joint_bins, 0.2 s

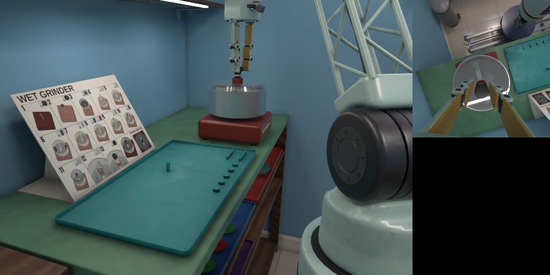R joints 58 31 82 0 67 -34, 466 -702 285, 1 0 -100, 42 91 0, 47. Torso joints 22. Base. Camera 118 536 408, 35 -88 -31, -93 -37 0

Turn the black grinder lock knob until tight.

125 134 117 128 133 131 69 128 128 128 128
